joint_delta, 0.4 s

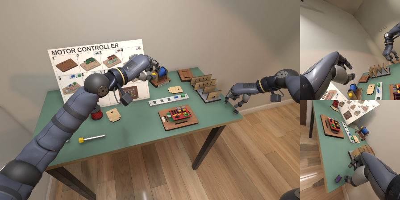R joints 26 73 -27 71 112 -65 -67, 503 -523 40, 5 3 -100, 69 73 6, 15, tips 15 26 125, 15 68 126, 7 43 74, -10 40 66, -22 39 60. L joints 50 13 -48 99 56 -33 -5, 564 -146 242, 35 -68 -65, -29 57 -76, 5, tips 15 -32 124, 15 -62 126, 6 -44 74, -10 -40 66, -21 -39 60. Torso joints 646. Base. Head -14 46. Camera 129 -20 559, 68 -16 -72, -23 -97 0

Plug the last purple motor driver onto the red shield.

R349637515677516738536503t500498500i500502500m500500500r500500500l501500500 L500500500499501501499501t500500500i500500500m500501500r500500500l500500500
